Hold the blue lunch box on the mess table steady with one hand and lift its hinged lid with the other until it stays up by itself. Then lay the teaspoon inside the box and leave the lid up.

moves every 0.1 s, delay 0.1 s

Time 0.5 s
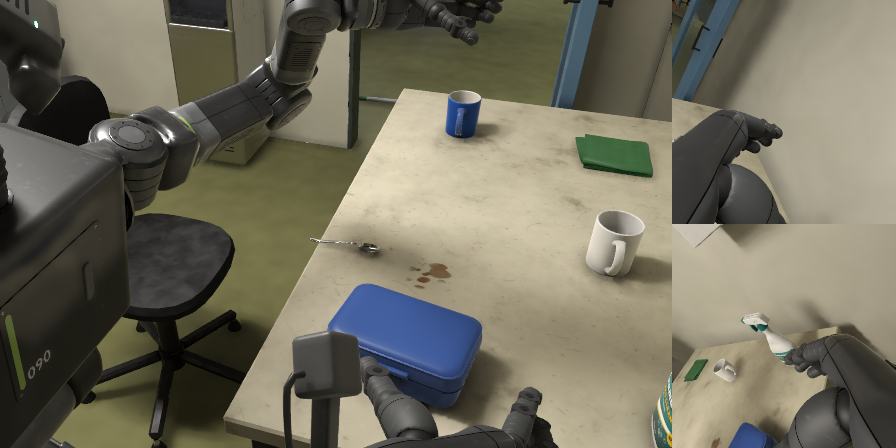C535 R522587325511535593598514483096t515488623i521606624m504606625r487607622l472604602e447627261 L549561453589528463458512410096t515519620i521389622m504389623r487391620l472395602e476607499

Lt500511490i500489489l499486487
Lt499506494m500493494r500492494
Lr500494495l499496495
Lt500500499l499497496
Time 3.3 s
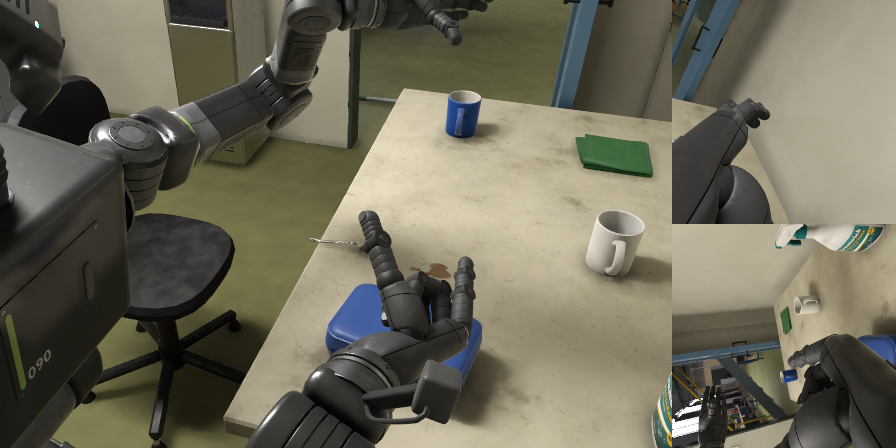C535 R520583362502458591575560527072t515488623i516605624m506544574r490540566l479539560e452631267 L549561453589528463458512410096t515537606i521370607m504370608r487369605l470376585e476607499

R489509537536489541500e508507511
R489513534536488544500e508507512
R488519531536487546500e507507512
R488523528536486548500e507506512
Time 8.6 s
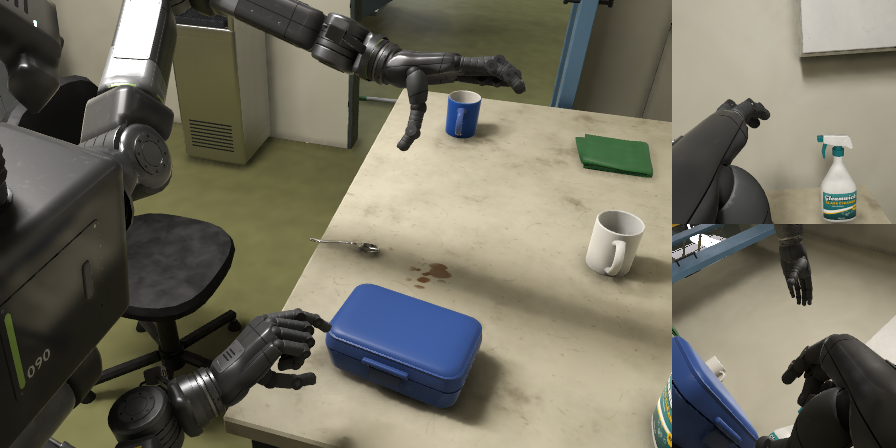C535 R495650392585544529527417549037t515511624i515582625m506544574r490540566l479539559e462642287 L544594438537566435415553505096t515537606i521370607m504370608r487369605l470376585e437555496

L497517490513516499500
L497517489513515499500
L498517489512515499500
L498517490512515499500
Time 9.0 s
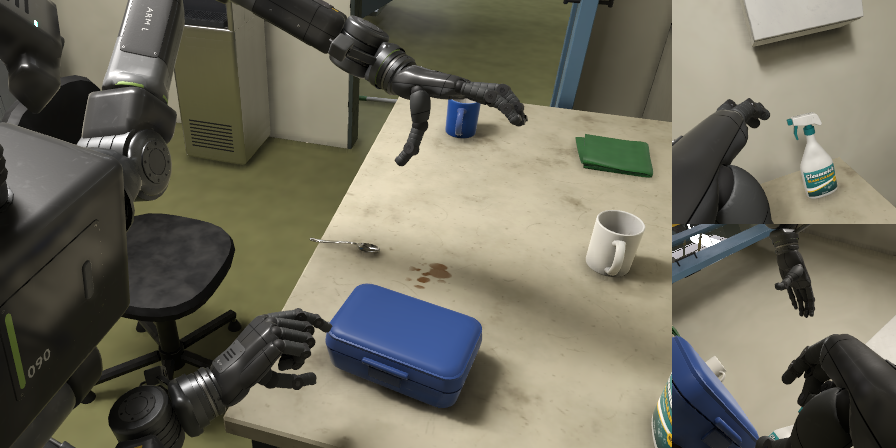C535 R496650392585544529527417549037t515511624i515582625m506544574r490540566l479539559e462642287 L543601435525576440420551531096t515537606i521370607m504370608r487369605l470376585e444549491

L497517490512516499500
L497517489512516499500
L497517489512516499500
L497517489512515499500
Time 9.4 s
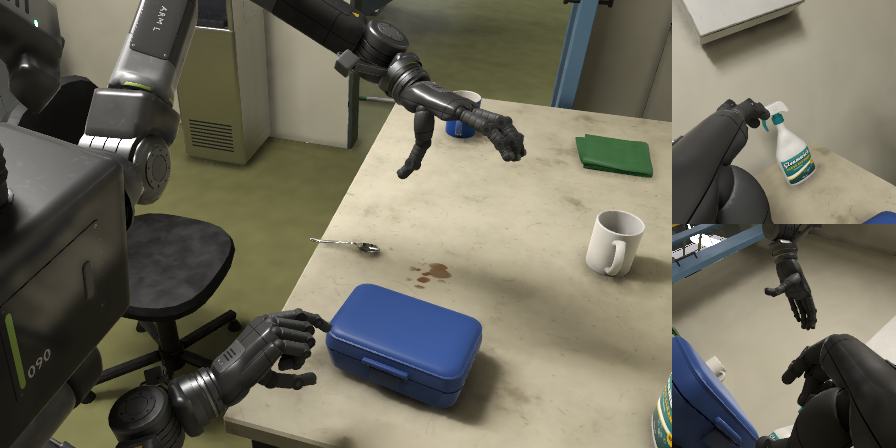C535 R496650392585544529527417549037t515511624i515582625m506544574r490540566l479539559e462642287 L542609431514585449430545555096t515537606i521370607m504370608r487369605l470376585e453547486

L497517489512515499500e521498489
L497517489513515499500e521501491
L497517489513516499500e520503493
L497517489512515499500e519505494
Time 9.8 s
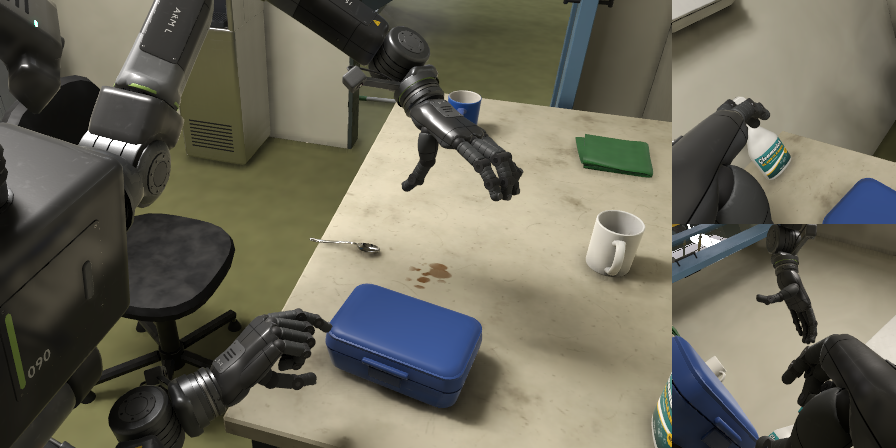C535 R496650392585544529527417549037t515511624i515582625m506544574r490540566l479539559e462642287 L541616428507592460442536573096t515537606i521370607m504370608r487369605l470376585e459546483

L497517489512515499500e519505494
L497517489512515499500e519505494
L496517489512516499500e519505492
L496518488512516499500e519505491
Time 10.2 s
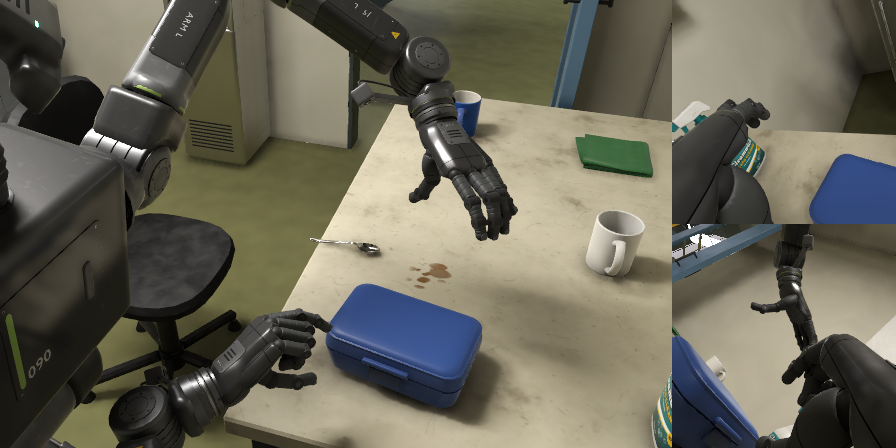C535 R496650392585544529527417549037t515511624i515582625m506544574r490540566l479539559e462642288 L540624424501597477462521590096t515537606i521370607m504370608r487369605l470376585e468548479

L496518488512516499500e519505490
L496517488512515499500e518504489
L496517489512515499500e518504488
L496517489512515498500e518505488
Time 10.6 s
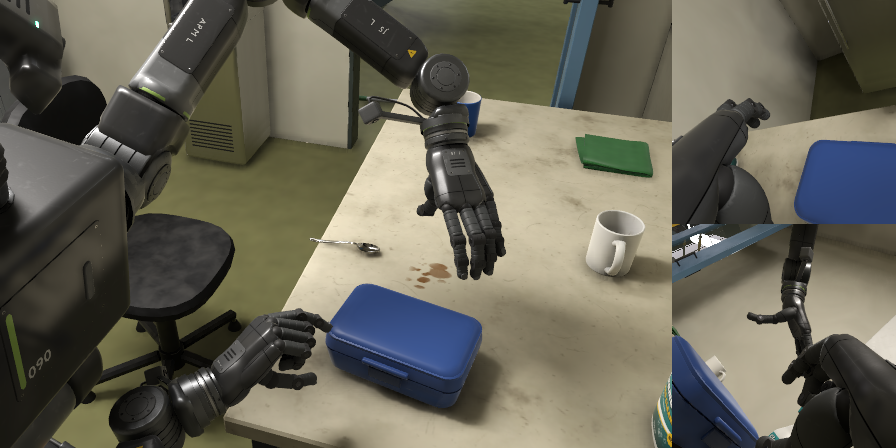C535 R496650392585544529527417549037t515511624i515582625m506544574r490540566l479539559e462642287 L538631421499600492480508598096t515537606i521370607m504370608r487369605l470376585e474550476

L495517489512516498500e519505487
L495518489512516499500e519505485
L495518488513515499500e519505483
L496519488513515499500e519506483
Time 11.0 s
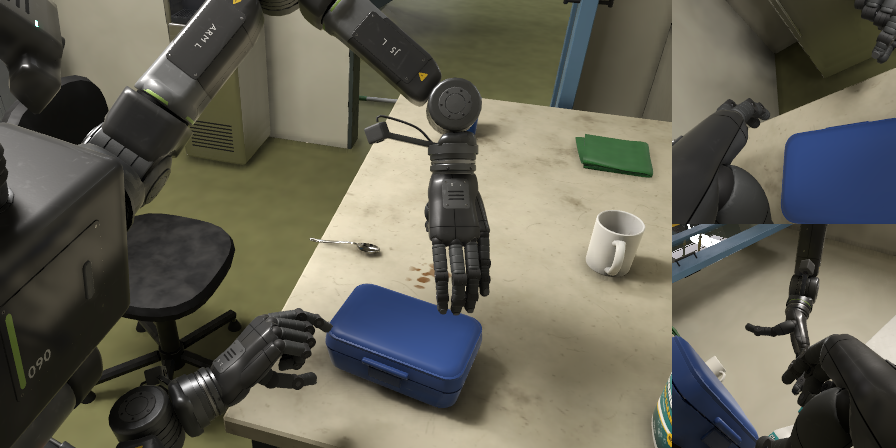C535 R496650392585544529527417549037t515511624i515582625m506544574r490540566l479539559e462642288 L537639417501599510504490599096t515537606i521370607m504370608r487369605l470376585e483552468

L495518488512516499500e518506483
L495517490511515499500e517507483
L496512493508510499500e511505488
Le505502494
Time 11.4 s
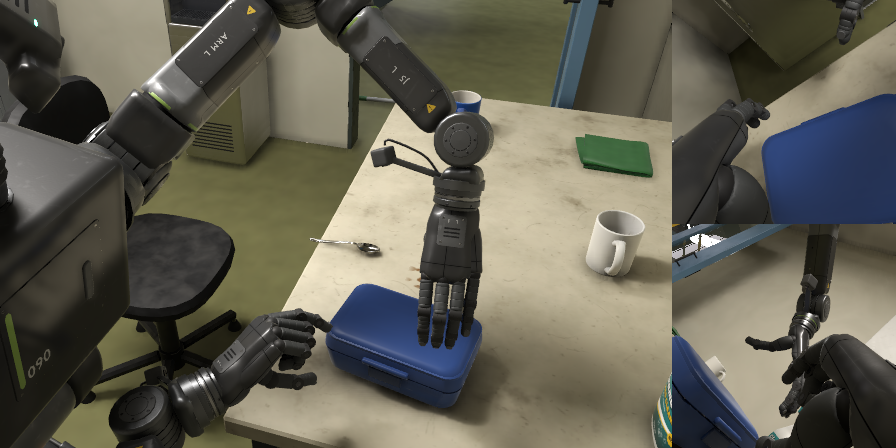C535 R496651392585545529527417549037t515511624i515582625m506544574r490540566l479539559e462642288 L536646414506597525523474594096t515537606i521370607m504370608r487369605l470376585e489554462

hold
hold
hold
hold
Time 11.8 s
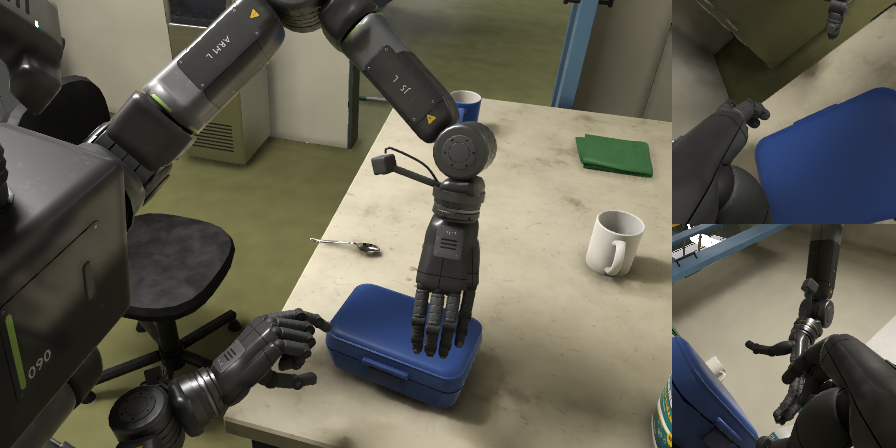C535 R496650392585544529527417549037t515511624i515582625m506544574r490540566l479539559e462642288 L536647413507596527524472593096t515537606i521370607m504370608r487369605l470376585e489554462

hold
L499497498
hold
hold
hold
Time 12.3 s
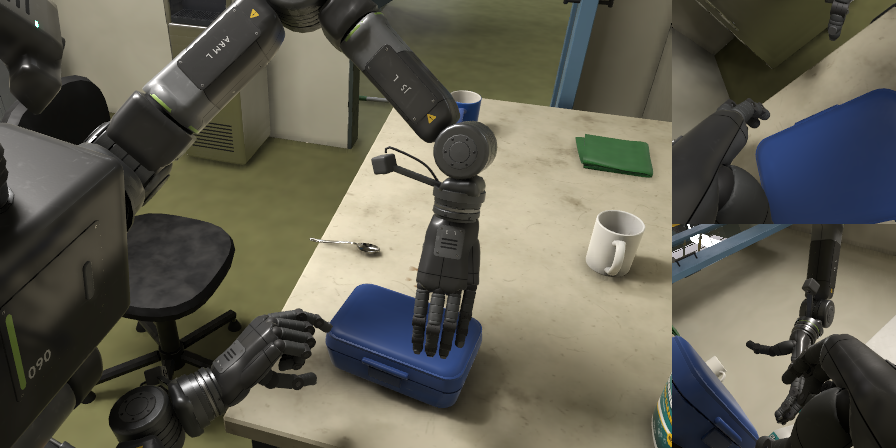C535 R496650392585544529527417549037t515511624i515582625m506544574r490540566l479539559e462642288 L536647413507596527524472593096t515537606i521370607m504370608r487369605l470376585e489554461

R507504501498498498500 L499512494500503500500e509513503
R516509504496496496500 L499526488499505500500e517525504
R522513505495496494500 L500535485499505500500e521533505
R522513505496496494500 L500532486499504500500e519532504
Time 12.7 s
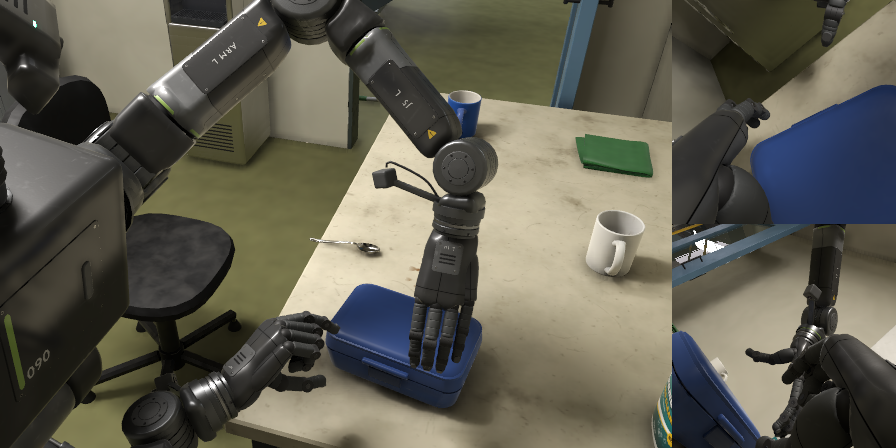C535 R501654393585542531521418553037t515511624i515582625m506544574r490540566l479539559e464640287 L536655410508596526529473592096t515537606i521370607m504370608r487369605l470376585e494561462

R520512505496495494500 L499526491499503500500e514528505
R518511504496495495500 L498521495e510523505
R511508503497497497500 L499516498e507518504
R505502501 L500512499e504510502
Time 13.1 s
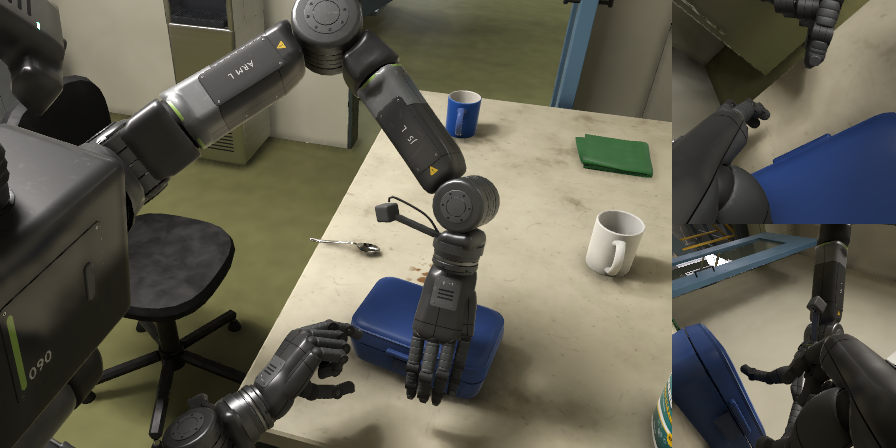C535 R508658395586538533513420558037t515511624i515582625m506544574r490540566l479539559e465638288 L536664407508597525532474591096t515537606i521370607m504370608r487369605l470376585e499570464

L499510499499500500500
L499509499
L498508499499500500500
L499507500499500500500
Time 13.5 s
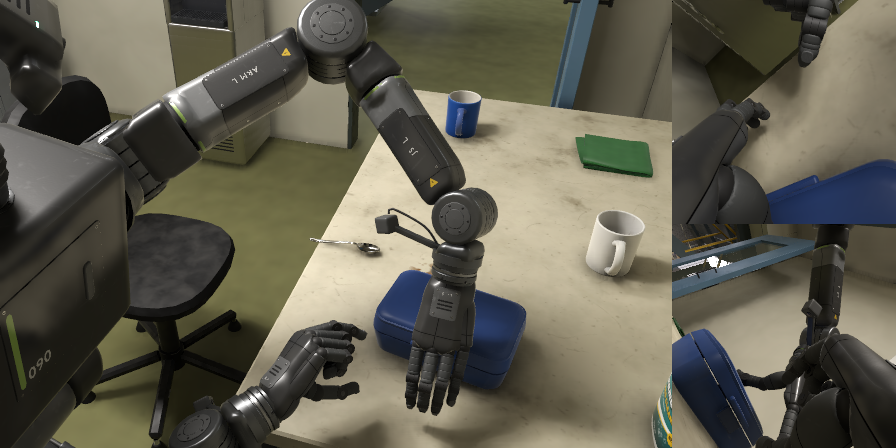C535 R509658395586538533513420558037t515511624i515582625m506544574r490540566l479539559e465638288 L536668407508597524531475592096t516537605i521370607m504370608r487369605l470376585e500572464

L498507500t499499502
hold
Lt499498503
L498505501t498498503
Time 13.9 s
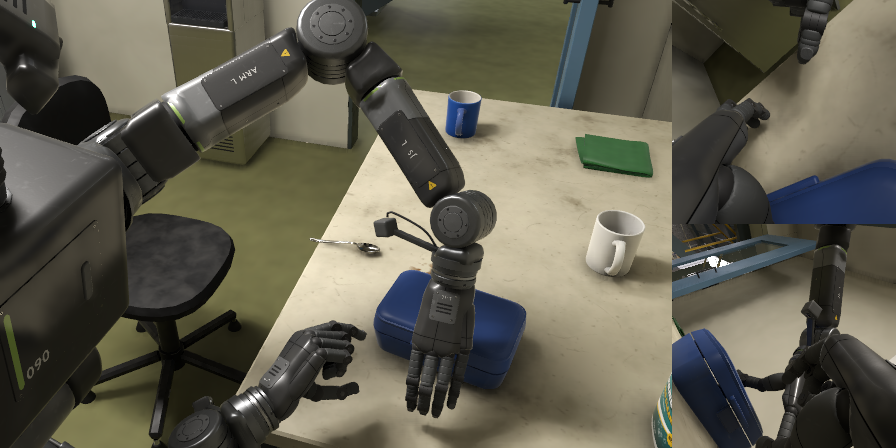C535 R508658395586538533513420558037t515511624i515582625m506544574r490540566l479539559e465638288 L536668407509596525531473591096t516538605i521370607m504370608r487369605l470376585e500572463

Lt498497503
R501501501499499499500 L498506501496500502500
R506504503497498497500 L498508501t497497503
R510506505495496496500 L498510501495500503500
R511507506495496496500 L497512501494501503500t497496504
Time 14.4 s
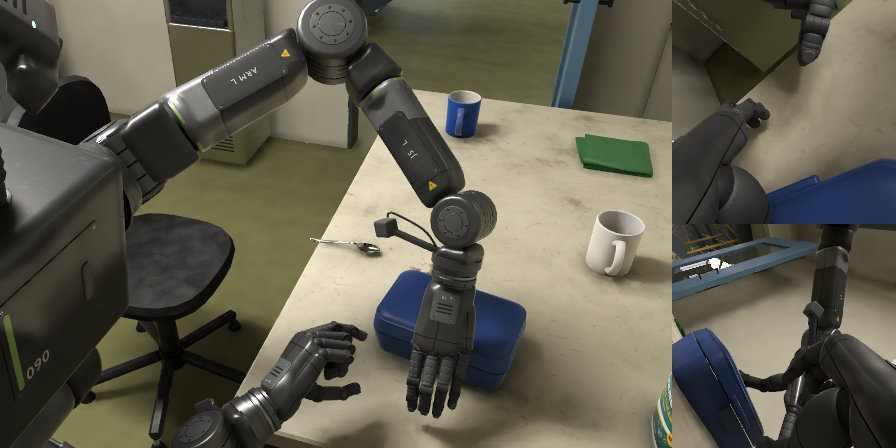C535 R510659396587537534510421560037t515511624i515582625m506544574r490540566l479539559e466637289 L536668407509596525531473591096t516538604i521370607m504370608r487369605l470376585e500572463

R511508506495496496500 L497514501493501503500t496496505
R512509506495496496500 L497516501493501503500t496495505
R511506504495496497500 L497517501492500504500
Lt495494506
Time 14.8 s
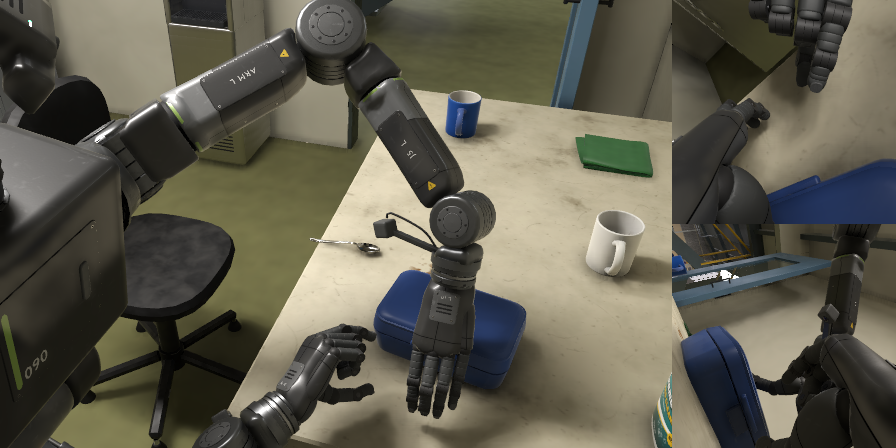C535 R513662398587535536503425566037t515511624i515582625m506544574r490540566l479539559e467636290 L537669406510596524531474591096t517538604i521370607m504370608r487369605l469376585e500573463

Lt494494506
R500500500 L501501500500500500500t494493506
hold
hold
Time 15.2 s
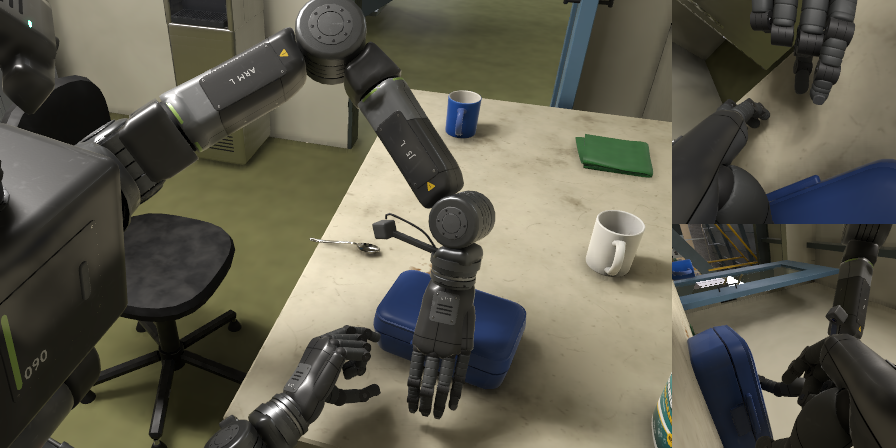C535 R515663399586535537501426568037t515511624i515582625m506544574r490540566l479539559e468635291 L537669407511596527529471591096t516537605i521370607m504370608r487369605l469376585e500571461

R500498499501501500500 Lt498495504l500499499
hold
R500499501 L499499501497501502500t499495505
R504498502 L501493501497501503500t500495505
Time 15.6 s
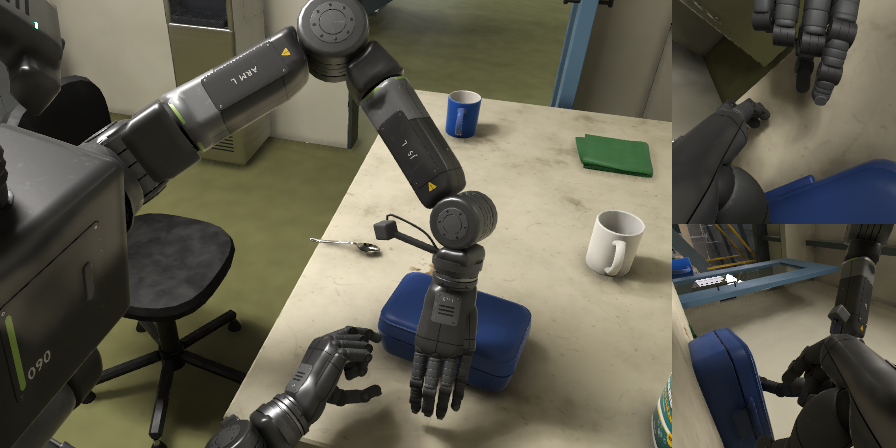C535 R515663399586535536502426567037t515511624i515582625m506544574r490540566l479539559e467636291 L537668406511596527529471591096t512536606i521370607m504370608r487369605l469375584e500571461

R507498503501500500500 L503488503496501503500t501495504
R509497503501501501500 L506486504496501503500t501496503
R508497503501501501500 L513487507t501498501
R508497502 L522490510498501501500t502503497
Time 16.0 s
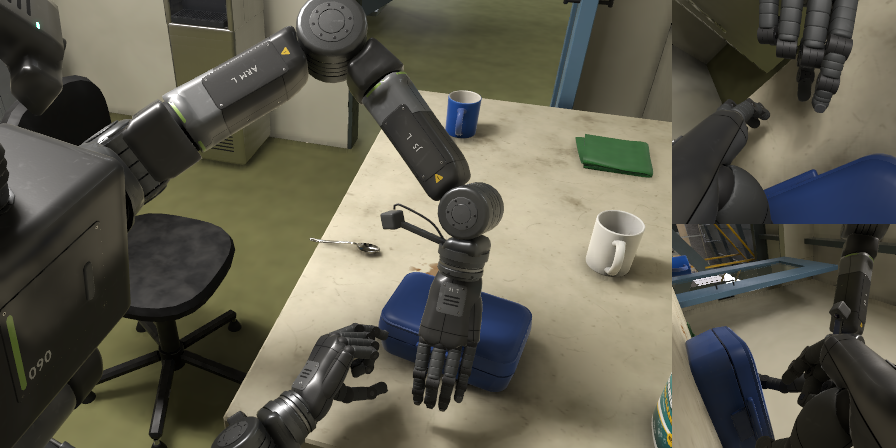C535 R518663400586535536502425566037t515511624i515582625m506544574r490540566l479539559e468636292 L539665407508597524531475592096t513532610i521370607m504370608r487369605l469375584e500572464

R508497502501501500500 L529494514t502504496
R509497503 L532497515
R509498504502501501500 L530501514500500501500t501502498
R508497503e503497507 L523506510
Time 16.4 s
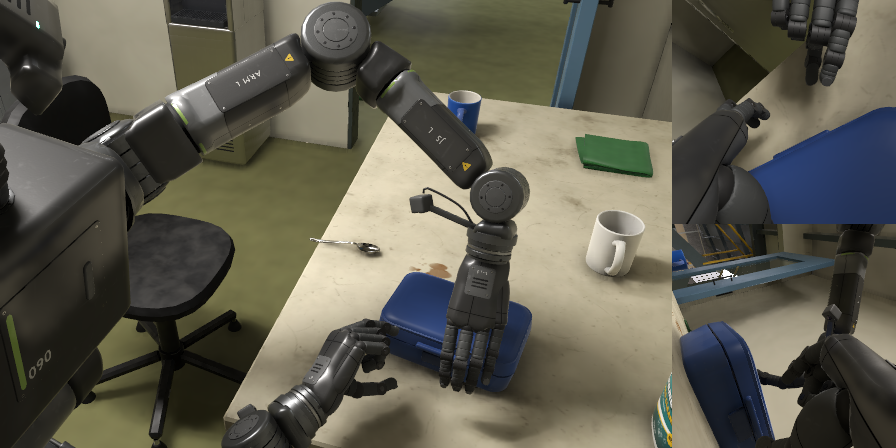C535 R522662401587535535504425566037t515511624i515582625m506544574r490540566l479539559e469636294 L549663412507597522532477592096t515535607i521370607m504370608r487369605l469375584e501575463

R508497503e504497506 L514510506500500500500t500501500
R508496502501501500500e503497506 L507512502
R508498503 L502512500499500499500
R508497503501501501500 L500510498
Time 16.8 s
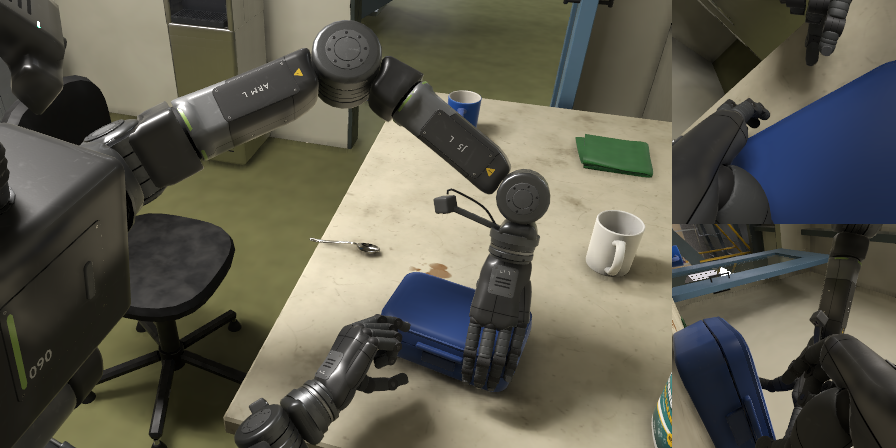C535 R525661402587535535505424564037t515511624i515582625m506544574r490540566l479539559e470635296 L556666415507597521533478592096t515536607i521370607m504370608r487369605l469375584e504580460

R508498503501501501500 L498511499499500500500
R509498503 L498513499
R508498502501501500500 L498514500498500502500
R505498502 Lt498498503
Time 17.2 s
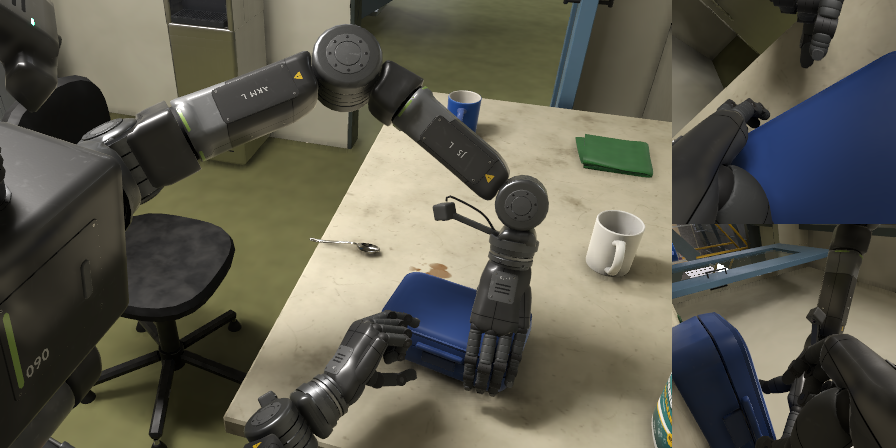C535 R529660404587536535506423563037t515511624i515582625m506544574r490540566l479539559e471635298 L557668415509597522532476592096t516538604i521370607m504370608r487369605l469375584e505581459

Lt497497503
Lt497497504
Lt496496504
hold
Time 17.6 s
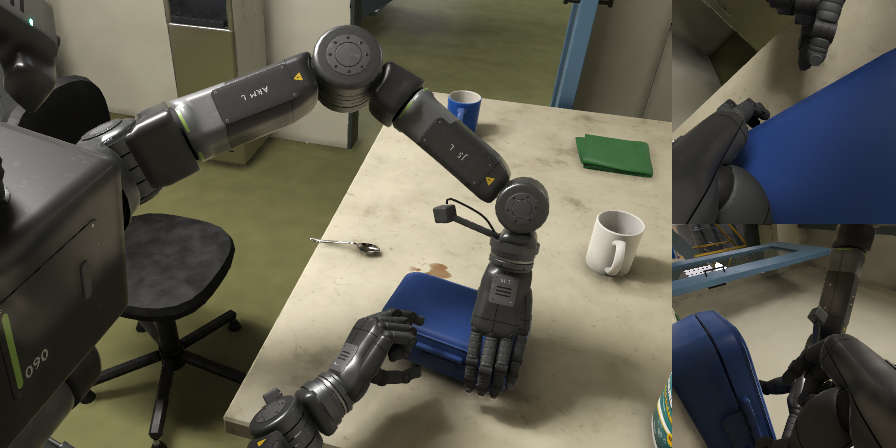C535 R530660404587535534507422563037t515511624i515582625m506544574r490540566l479539559e471635299 L557668415509597524531474591096t517538604i521370607m504370608r487369605l469375584e505581458

Lt495495505
R501500499 L496511500t495495505
Lt495494505
Lt494494506
hold
Lt494493506
hold
R502500500
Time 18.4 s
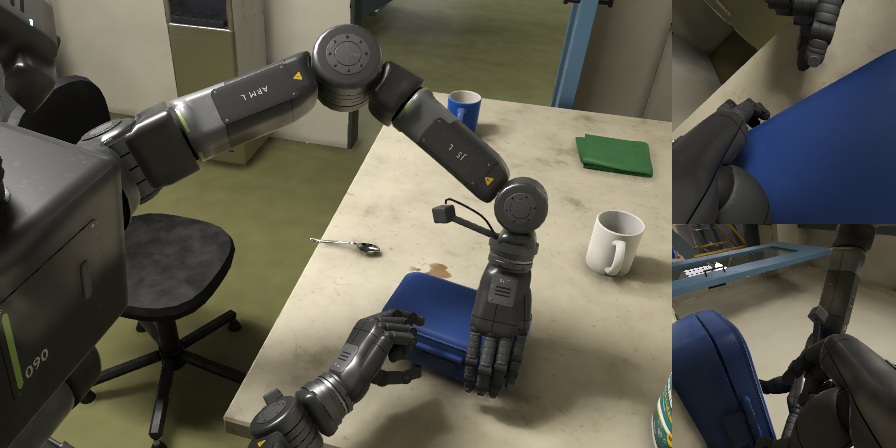C535 R530660404587535534507422563037t515511624i515582625m506544574r490540566l479539559e471635299 L557668415509597524531474591096t516538604i521370607m504370608r487369605l469375584e505581459

R506502502499499500500 L497512500
R511505505498497498500 L497514500494501504500t494493507
R514507506496497497500 L497515499493501504500
R515508506496497497500 Lt494492507
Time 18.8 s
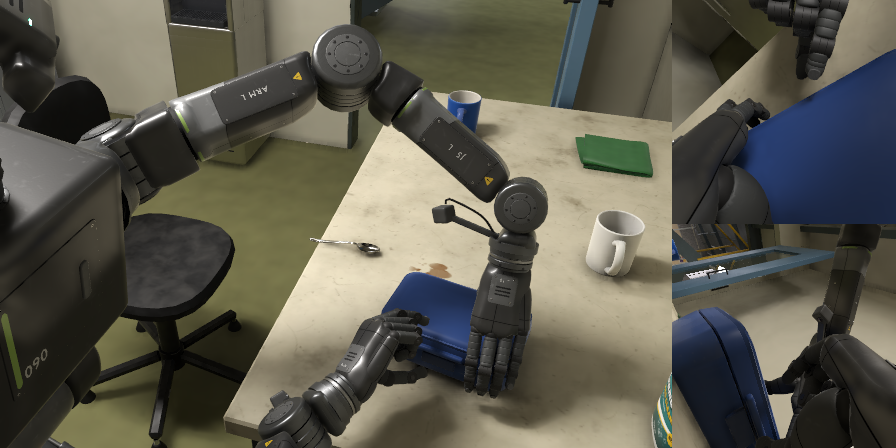C535 R533661405587534536504424564037t515511624i515582625m506544574r490540566l479539559e471635300 L557668415509597524531475592096t516538604i521370607m504370608r487369605l469375584e505581459

R511505505 Lt493492507
L496516500
Lt492491507
hold
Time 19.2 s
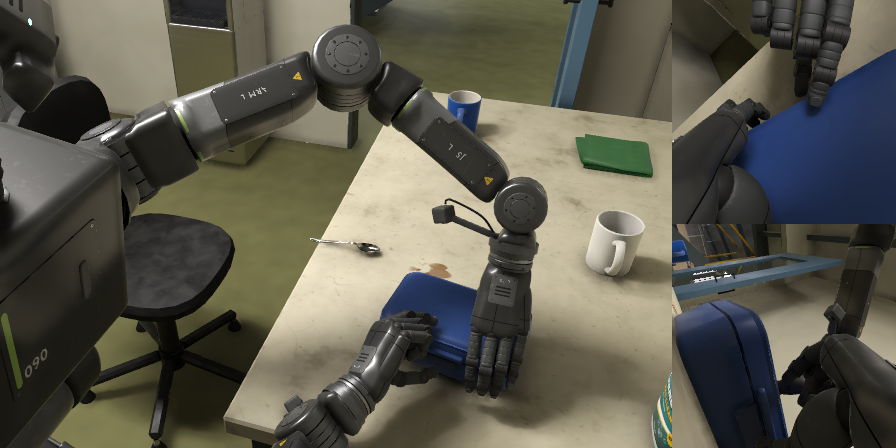C535 R536663407587534536501425567037t515511624i515582625m506544574r490540566l479539559e472635303 L557669415509597524531474592096t516538604i521370607m504370608r487369605l469375584e505581459

hold
R501500499
hold
R502501499
Lt492490508
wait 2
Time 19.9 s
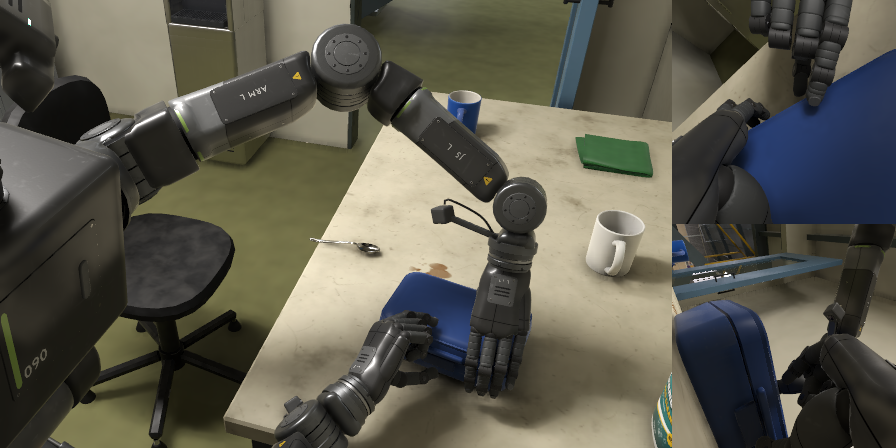C535 R536663407587534536501425567037t515511624i515582625m506544574r490540566l479539559e472635303 L557669415510597524531474592096t515538604i521370607m504370608r487369605l469375584e505581459

Lt491490508i502505506m500505507r498505506
Lm500507507r499509507
Li501514508m499512506r498515508
Li501515508m499512506r498515507
Li504515507m498514505r495516506
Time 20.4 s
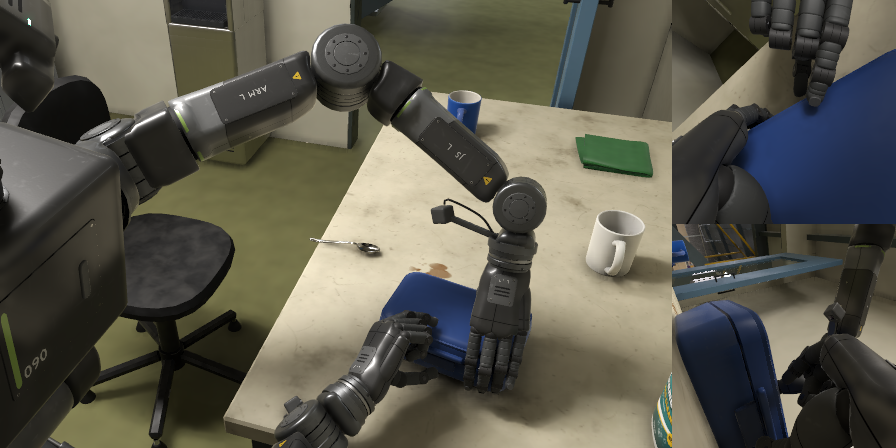C535 R536663407587534536501425567037t515511624i515582625m506544574r490540566l479539559e472635303 L557669415510597524530474592096t515538604i523383616m503381616r485384613l469375584e505581459

Li504516506m500516504r496516505
Lt492490508i504516505m501516503r498516504
Li504517504m503516502r499516503
L497516500i506517503m503516502r499516502
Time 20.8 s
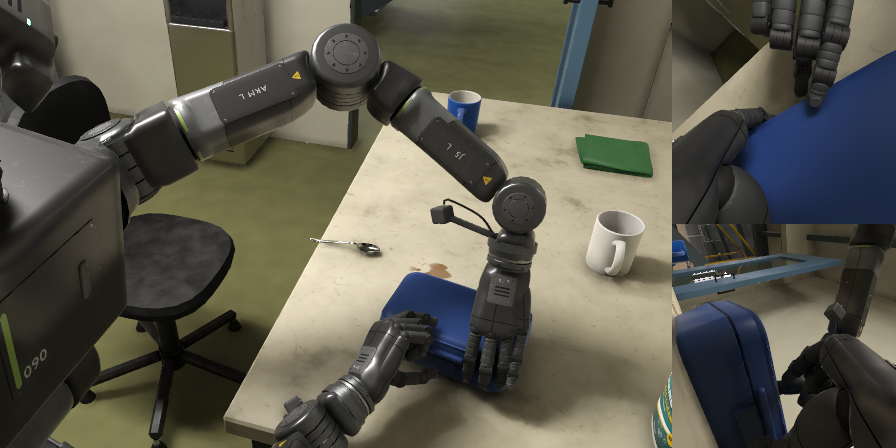C535 R536663407587534536501425567037t515511624i515582625m506544574r490540566l479539559e472635303 L557668415510597524530474592096t514538605i528392620m504388619r481395618l469375584e505581459

Li505517503m502516502r499516502
Li505517503r501516502
Li502517503r502516502
hold
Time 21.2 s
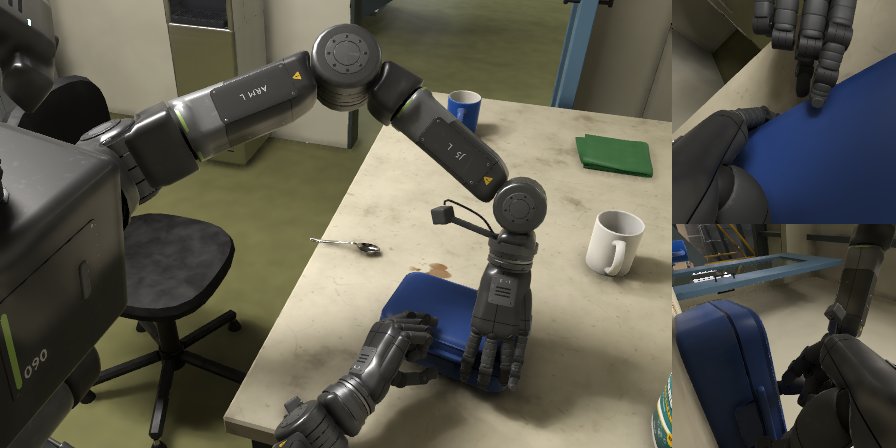C535 R536663407587534536501425567037t515511624i515582625m506544574r490540566l479539559e472635303 L557668414510597523530475592096t515538605i534394621m506389620r480398618l468375584e505581459

R503501501e503496502
R506501502e503497505
R509502504
R511502504
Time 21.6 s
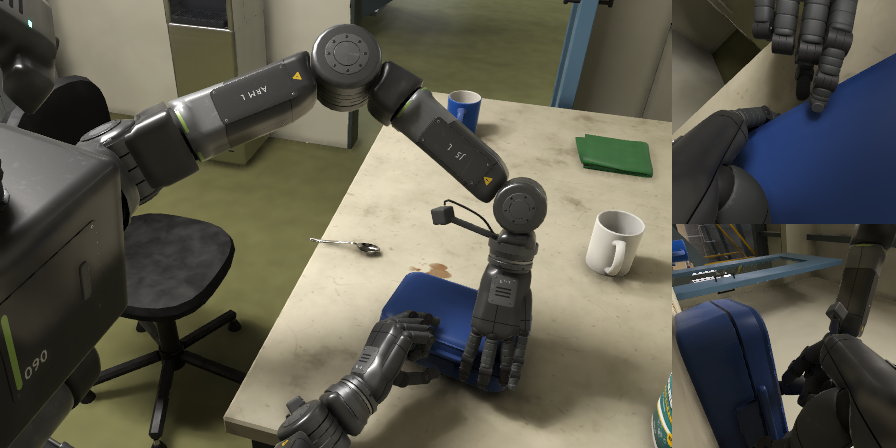C535 R537663407587534537501425567037t515511624i515582625m506544574r490540566l479539559e473634304 L557668414510597524530475592096t515538605i534394621m506390620r480398618l468375584e505581459

R510502506
R509501508
R506500510e499507509
R505500507e497510505
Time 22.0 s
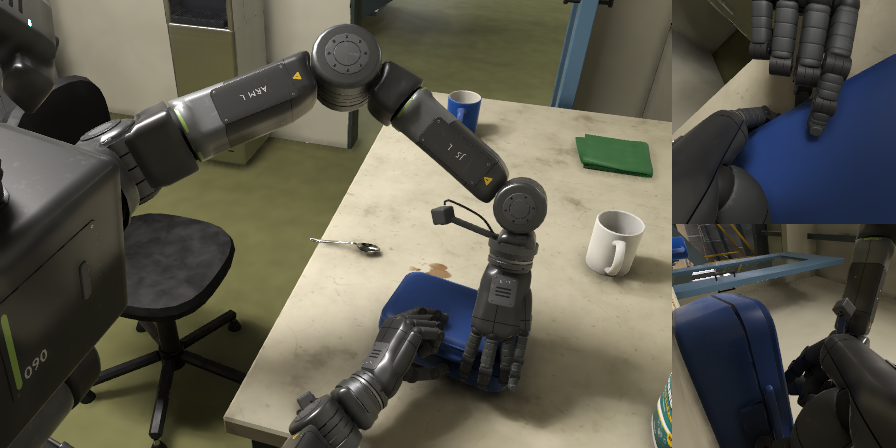C535 R541664410587534536501425567037t515511624i515582625m506544574r490540566l479539559e473635308 L557668414510597523530475592096t515538605i534394621m506390620r480398618l468375584e505581459

R503498505e497509502
R502493503500500499500e498505499
R502489502501500498500t500503500e498504499
R502487502501500497500t500505500e497504499
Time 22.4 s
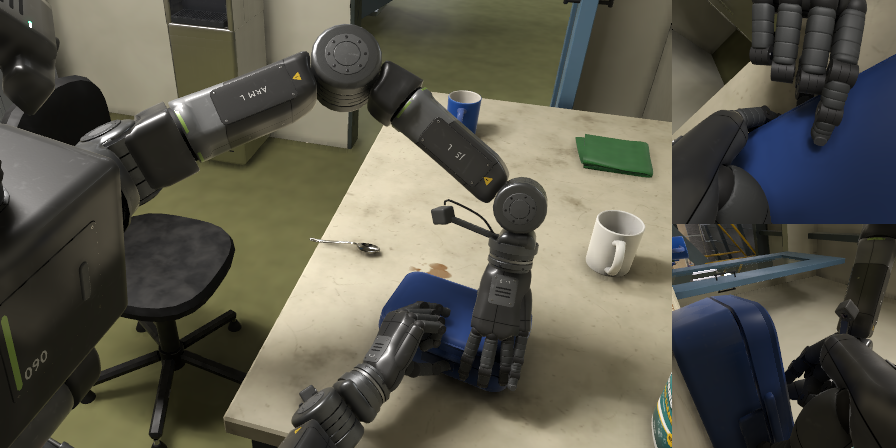C535 R541662411587533536501425567041t515507624i515582625m506544574r490540566l479539559e472638308 L557668414510597524530475592096t515538605i534395621m506390620r480399618l468375584e505581459

R502487502502500497500t500507500e498504499
R502488502502499497500t499509500e499501500
R502487502502499496500t498513500
R502488502t496514500
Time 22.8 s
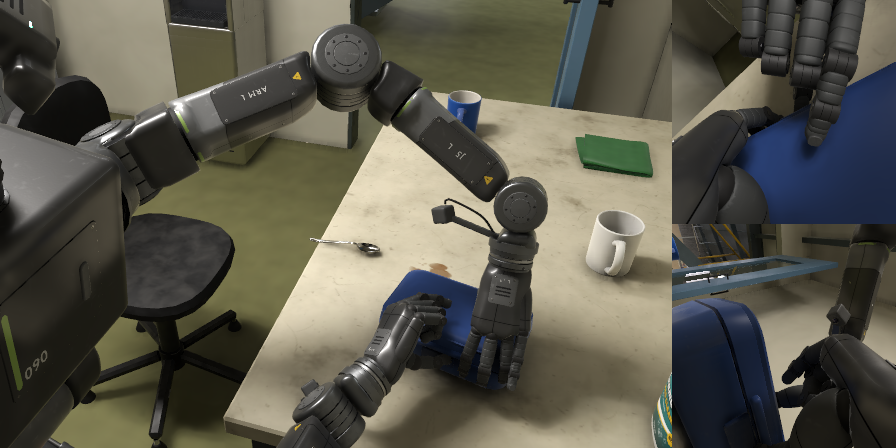C535 R541658412588530537498424565044t519504624i515582625m506544574r490540566l479539559e471639308 L557668414509597523531476592096t512537605i534399622m507394620r480403619l468375584e505581459

R501489502501500497500t494516500
R501489502t494519500
R501489502501500497500t493521499
R501490501t492524499
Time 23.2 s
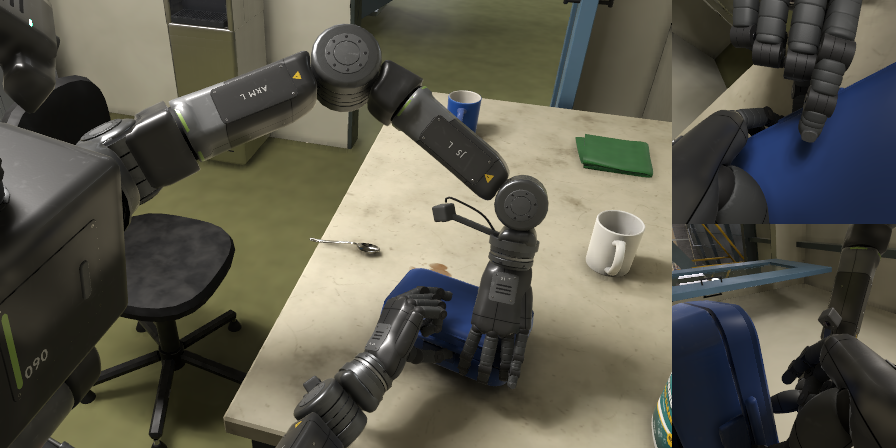C535 R541655412589527538496423564047t521501624i515582625m506544574r490540566l479539559e472639308 L557668414509597521531477592096t511537605i535401622m507395620r480405619l468375584e505581459

R501493501t491525498
R502496501t492525498
Rt493523497
Rt493523497
